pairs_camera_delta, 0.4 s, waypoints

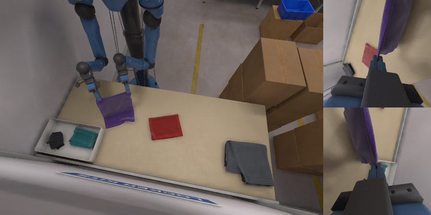R -429 -58 1052, 26 84 47, 24 42 -88, 5. L -235 -114 1079, 16 88 45, -24 -41 88, 4. Base. Camera 1186, 0 -42 -91

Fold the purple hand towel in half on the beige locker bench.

R: position x=-12 y=-19 z=+40 rotation rx=+2.7 ry=-1.1 rz=+0.5 grip=-2 | L: position x=-11 y=-19 z=+41 rotation rx=+3.2 ry=-1.3 rz=+0.6 grip=-1 | base forward=+0 left=+0 turn_left=+0.0
